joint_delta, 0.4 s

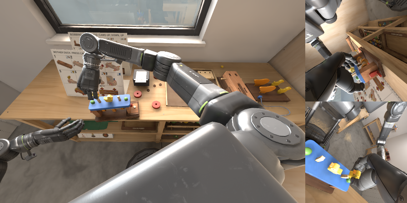R joints 79 6 -71 62 111 -90 -107, 463 79 197, 14 31 -94, -91 40 0, 12, tips 15 31 124, 24 57 126, 7 59 126, -10 42 56, -22 42 51. L joints 9 55 -17 99 126 -66 -167, 415 222 113, 70 -65 -31, 70 71 10, 59, tips 15 -10 124, 22 -84 125, 4 -84 125, -12 -85 122, -27 -86 109. Torso joints 323. Base. Head -27 55. Camera 65 -30 602, 49 -26 -83, -46 -89 1

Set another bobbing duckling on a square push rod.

R496495500485501494486488t502514496i498491497m499494497r499500501l500500500 L500500500500500500500501t500499501i500501500m500500500r500500500l500500500 B500500500 E500500
